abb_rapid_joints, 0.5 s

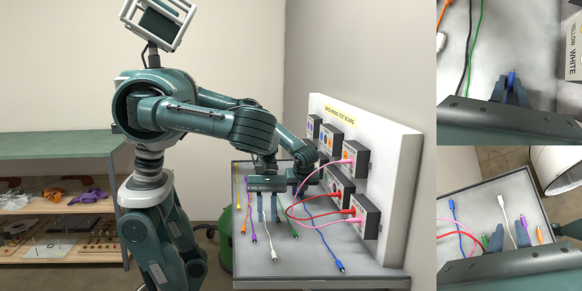R joints 87 36 -114 114 -105 99 -4, 363 -235 68, -5 -51 -86, -100 9 0, 25. L joints 76 -13 -113 42 -103 93 -33, 516 35 16, 3 53 -85, 100 -4 1, 19. Torso joints 471. Base. Camera 263 -964 507, -4 96 -29, 100 3 -4
T_ROB_R: MoveAbsJ [87.1,36.0,-114.2,113.7,-105.2,98.6,-3.8], vmax, fine, tool0;
T_ROB_R: g_MoveTo 24.5;
T_ROB_L: MoveAbsJ [76.2,-12.5,-112.5,41.8,-103.3,93.2,-33.2], vmax, fine, tool0;
T_ROB_L: g_MoveTo 19.2;
Set_torso [470.9];
Set_base [0.0,0.0,0.0];

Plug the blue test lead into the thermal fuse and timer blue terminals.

T_ROB_R: MoveAbsJ [87.0,35.6,-114.0,113.5,-105.0,98.6,-3.7], vmax, fine, tool0;
T_ROB_L: MoveAbsJ [76.0,-12.3,-112.6,41.8,-103.5,92.8,-33.3], vmax, fine, tool0;
T_ROB_L: g_MoveTo 0.1;
Set_base [-0.1,0.0,0.0];
